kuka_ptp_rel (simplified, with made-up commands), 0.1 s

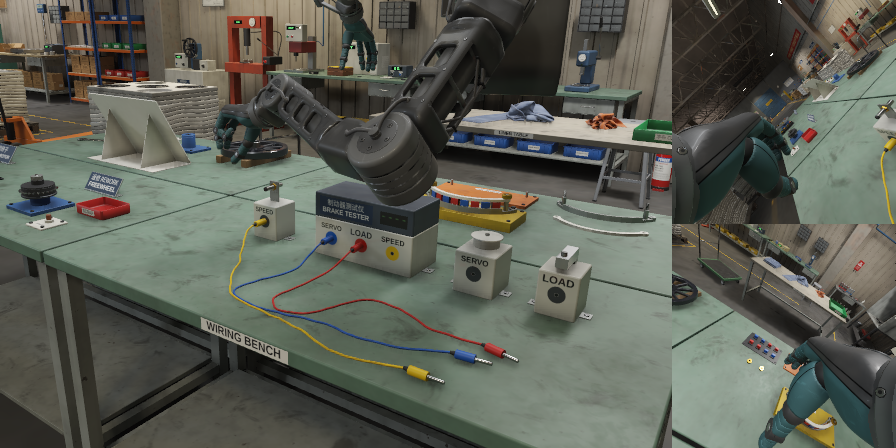R joints -5 122 1 126 -85 96 -28, 364 -460 431, 8 3 -100, -42 -91 -6, 96, tips 15 -12 123, 21 106 124, 4 106 125, -13 107 122. L joints 27 44 -48 120 16 -42 27, 543 83 286, 47 -16 -87, -67 58 -47, 33, tips 15 -23 124, 24 -71 125, 6 -71 125, -10 -40 66. Torso joints 503. Base. Camera 110 1258 536, 16 -93 -32, -98 -18 1

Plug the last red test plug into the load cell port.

R: PTP_REL {A1 -0.16, A2 0.00, A3 0.14, A4 0.14, A5 0.10, A6 -0.04, A7 0.21}
L: PTP_REL {A1 -0.06, A2 0.28, A3 0.06, A4 0.12, A5 0.13, A6 0.07, A7 -0.03}
L: GRIP(33.3)
SET_base({forward -6.8, left -12.7, turn_left 3.71})
